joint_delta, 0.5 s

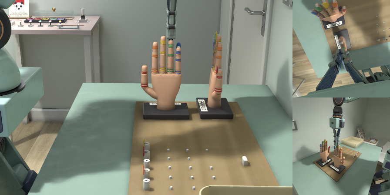R joints -26 28 19 86 -10 67 42, 440 336 266, 0 0 -100, 7 -100 0, 2. Torso joints 354. Base. Camera 456 -952 546, -6 93 -35, 100 7 0

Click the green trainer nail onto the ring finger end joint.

R500501500498500501500513 B500500500
